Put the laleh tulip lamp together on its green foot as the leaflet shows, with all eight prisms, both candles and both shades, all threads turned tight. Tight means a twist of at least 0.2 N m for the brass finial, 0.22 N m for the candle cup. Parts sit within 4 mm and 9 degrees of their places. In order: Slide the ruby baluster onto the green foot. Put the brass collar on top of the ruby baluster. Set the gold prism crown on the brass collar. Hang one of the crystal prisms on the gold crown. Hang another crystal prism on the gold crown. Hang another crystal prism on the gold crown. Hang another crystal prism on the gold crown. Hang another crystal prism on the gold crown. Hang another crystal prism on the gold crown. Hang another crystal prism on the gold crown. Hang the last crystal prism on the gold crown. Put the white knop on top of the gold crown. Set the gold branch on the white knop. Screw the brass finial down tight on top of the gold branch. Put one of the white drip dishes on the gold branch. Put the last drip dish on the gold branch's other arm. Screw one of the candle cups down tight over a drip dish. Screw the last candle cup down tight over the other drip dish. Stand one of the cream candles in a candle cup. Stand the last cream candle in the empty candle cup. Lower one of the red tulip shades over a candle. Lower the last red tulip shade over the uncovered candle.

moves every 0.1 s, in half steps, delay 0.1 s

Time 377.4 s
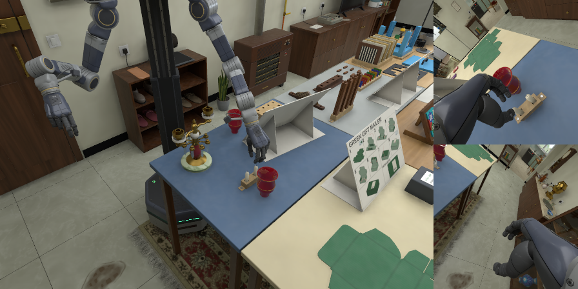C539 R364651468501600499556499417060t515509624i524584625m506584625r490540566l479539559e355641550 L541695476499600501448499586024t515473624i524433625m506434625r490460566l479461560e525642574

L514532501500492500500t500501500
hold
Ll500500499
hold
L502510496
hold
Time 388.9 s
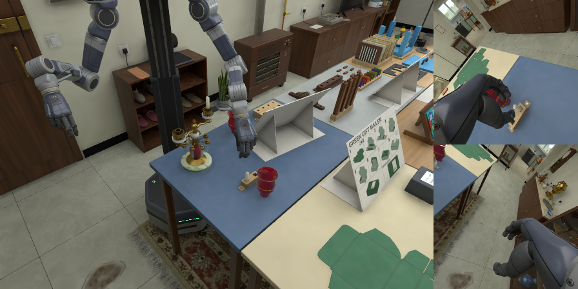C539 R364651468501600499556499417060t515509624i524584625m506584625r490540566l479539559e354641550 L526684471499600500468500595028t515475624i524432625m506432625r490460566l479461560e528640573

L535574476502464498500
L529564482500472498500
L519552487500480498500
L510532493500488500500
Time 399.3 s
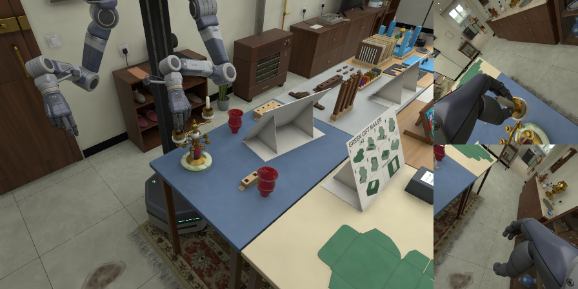C539 R364651468501600499556499417060t515509624i524584625m506584625r490540566l479539559e355641550 L462659484501600495467505594011t515467624i524441625m507441625r490457556l478458551e513641556

L504502496t500507500i500491500m500491500r500501502l500501501
L504490498t500515500i500484500m500484500r500503503l501503503
L504476498t500522500i500478500m500478500r500501505l500501504
L504456500t500526500i500474500m500475500r500501503l500501503
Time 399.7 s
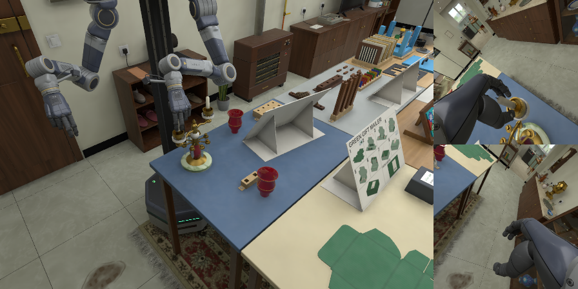C539 R364651468501600499556499417060t515509624i524584625m506584625r490540566l479539559e355641550 L462657484501600495466505594034t515478624i524428625m507428625r490459558l479460553e513641556

L506442500t500524501i500474500m500474500r500499505l500499504e488468437
L518452495t500520499i499479499m500477500r500501505l501501504e493470446
L537474486502498500500t500514498r500501505l501501504e498480464
L565502478i500495499e509492490
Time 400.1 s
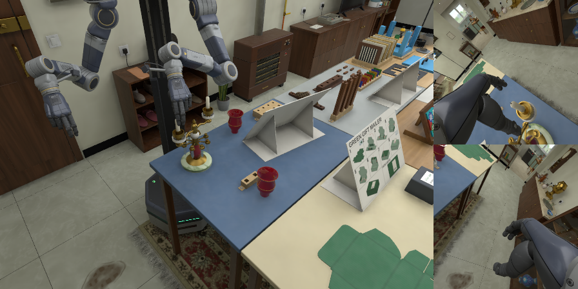C539 R364651468501600499556499417060t515509624i524584625m506584625r490540566l479539559e355641550 L464646484501600495466505594095t515507625i524397625m507397626r490459564l479460558e515637550

L588524471502498500500e517500513
L598538466502496500500i500499500e519504523
L598544466502496500500
L596548464502496500500
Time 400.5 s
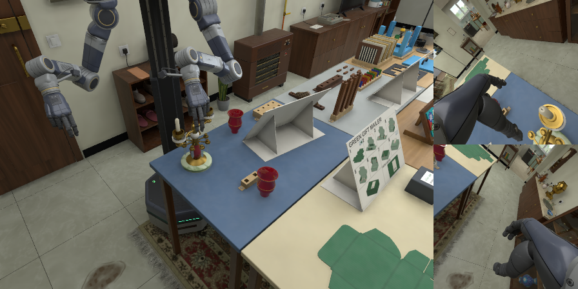C539 R364651468501600499556499417060t515509624i524584625m506584625r490540566l479539559e355641550 L482650478501600497464504593096t515512623i524395624m507393625r490460566l479461559e520639556

L594550463
L594548465500496500500
L594548465500496500500e513498511
L596550466502496500500e516494507
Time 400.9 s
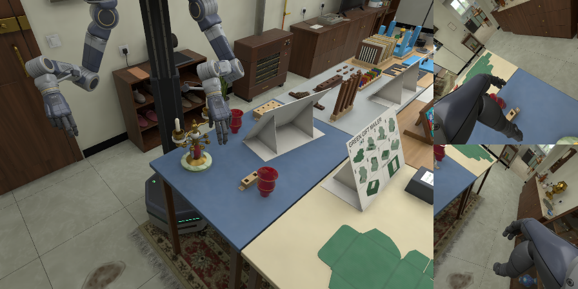C539 R364651468501600499556499417060t515509624i524584625m506584625r490540566l479539559e355641550 L503660471500600498461502592096t515512623i524394624m507393625r490460566l479461559e524640563

L596548464e514492503
L594548463500496500500e512492499
L594550463500496500500
L594552463502498500500
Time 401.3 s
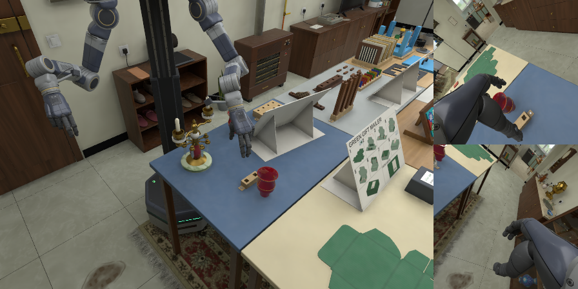C539 R364651468501600499556499417060t515509624i524584625m506584625r490540566l479539559e355641550 L524670464500600499458501591096t515512623i524394624m507393625r490460566l479461559e529637563

L594552463502498500500
L590554463502496500500
L584558465
L566556470500498500500
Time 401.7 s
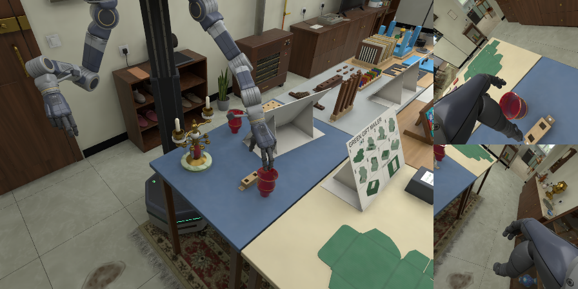C539 R364651468501600499556499417060t515509624i524584625m506584625r490540566l479539559e355641550 L544680457500600500455500590096t515512623i524394624m507393625r490460566l479461559e533632558

L543548476
L521532485
hold
hold
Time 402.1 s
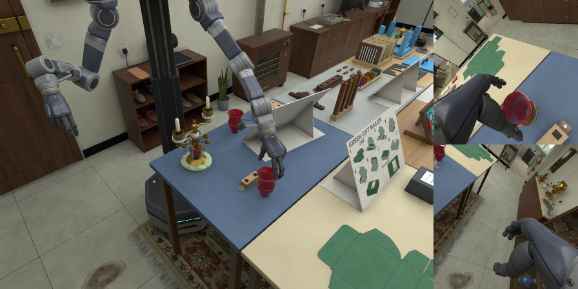C539 R364651468501600499556499417060t515509624i524584625m506584625r490540566l479539559e355641550 L552687455500600500455500589096t515512623i524394624m507393625r490460566l479461559e533629552

hold
hold
L504510492
L504522492502500500500
L506544494
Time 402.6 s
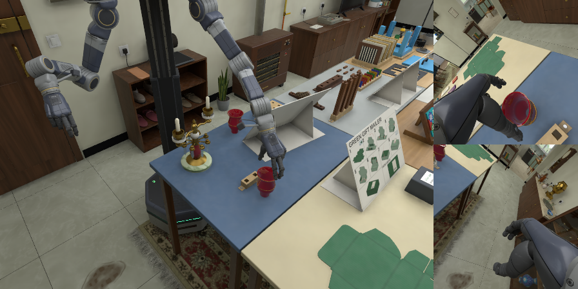C539 R364651468501600499556499417060t515509624i524584625m506584625r490540566l479539559e355641550 L552687455500600500455500589096t515512623i524394624m507393625r490460566l479461559e533629552

L506558494
L504562492
L504550492
L504530492
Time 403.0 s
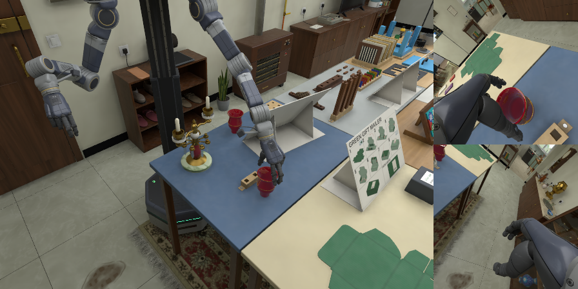C539 R364651468501600499556499417060t515509624i524584625m506584625r490540566l479539559e355641550 L552697455500600500454500589096t515512623i524394624m507393625r490460566l479461559e531629550

hold
hold
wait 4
L506510492
hold
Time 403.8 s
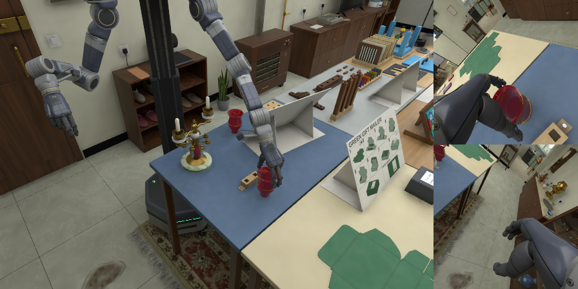C539 R364651468501600499556499417060t515509624i524584625m506584625r490540566l479539559e355641550 L552699455500600500454500589096t515512623i524394624m507393625r490460566l479461559e530629549

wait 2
Lt500492501i500511501m499509500
Lt500488501i500515501m499512500
Lt500488501i500514501m500512500
Lt500488500i500511500m500512500
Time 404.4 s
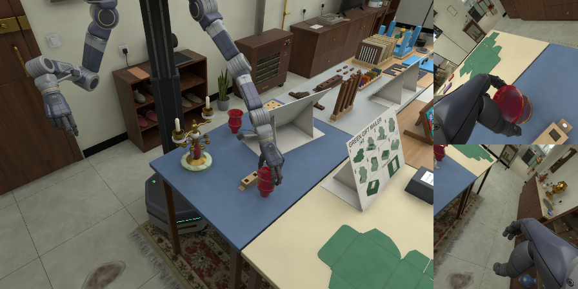C539 R364651468501600499556499417060t515509624i524584625m506584625r490540566l479539559e355641550 L552699455500600500454500589083t515503624i524407625m506403625r490460566l479461559e530629549

Lt500487500i500505500m500512500
Lt500497500i500501500m500499500
Lt500493501i500503501m500499500r500500498l500500499
Lt500487501i499507501m500502500r500500497l500500497
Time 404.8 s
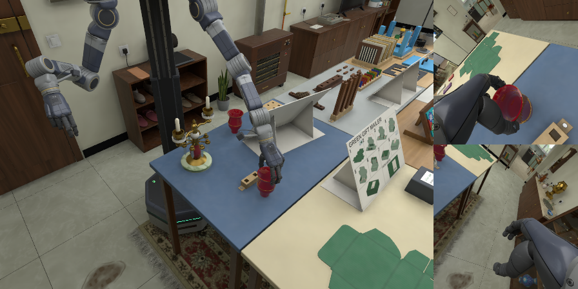C539 R364651468501600499556499417060t515509624i524584625m506584625r490540566l479539559e355641550 L552699455500600500454500589072t515497624i524409625m506410625r490460566l479461559e530629550

L504508492t501485500i499509500m500505499l501500497
L504502492t501484500i499512500m500507499r500500497
L504482492500502500500r500500497l501499497e512514537
L498456494500504500500t501486500e518514543
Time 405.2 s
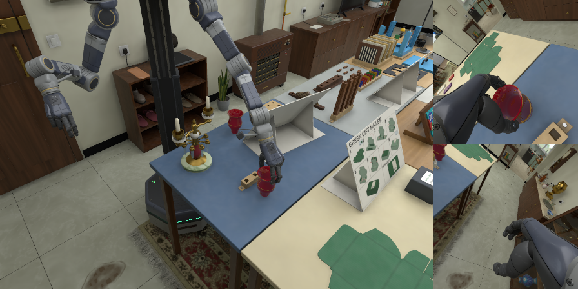C539 R364651468501600499556499417060t515509624i524584625m506584625r490540566l479539559e355641550 L552697455500600500454500589069t515495624i524410625m506411625r490460562l479461556e530630550

L482430501498508500500r500500497e515520553
L465414510498510500500r500500497l500500498
L449412519498510500500
L437420522498510500500
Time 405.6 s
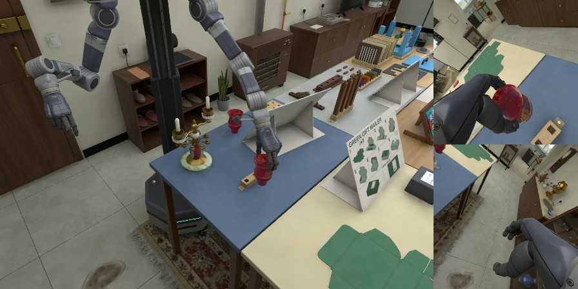C539 R364651468501600499556499417060t515509624i524584625m506584625r490540566l479539559e355641550 L546680457501600498459502591069t515495624i524410625m506411625r490460559l479460553e534631557

L426430524496510500500r500499498l500499499
L422436526496510500500e486522529
L420438527498510500500e489516519
L418440529498510500500r499499499l500499499e485512509
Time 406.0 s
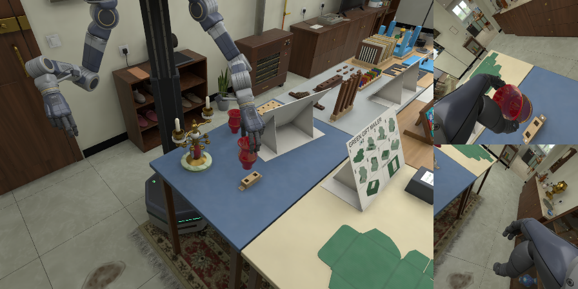C539 R364651468501600499556499417060t515509624i524584625m506584625r490540566l479539559e355641550 L529663464502600494466506594069t515495624i524410625m506411625r491459557l479459552e532635564

L416440529498510500500e486508499
L416442529498512500500
L416440527498512500500t502486500r500498499
L416440527498510500500
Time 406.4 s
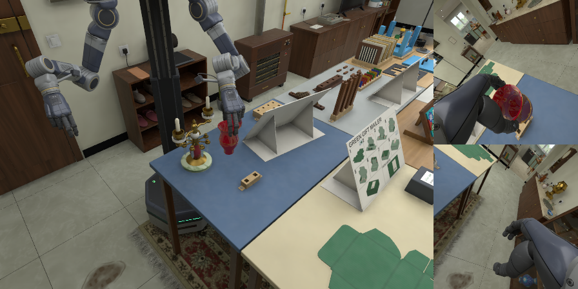C539 R364651468501600499556499417060t515509624i524584625m506584625r490540566l479539559e355641550 L510649471503600491473509596069t515495624i524410625m506411625r490458556l478459551e530637566

L416440527498510500500
L416440529498510500500e494478440
L418440529496510500500e492470427
L418442529496512500500e483464415
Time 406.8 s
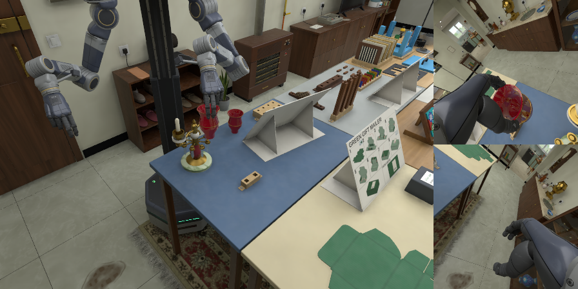C539 R364651468501600499556499417060t515509624i524584625m506584625r490540566l479539559e355641550 L491634478503599488480513597069t516495624i524410625m506412625r490457556l478458551e529636559

L418442529498512500500e472458402
L418444527498510500500e460450395
L424452526498508500500e450448399
L435462522498508500500e443452409
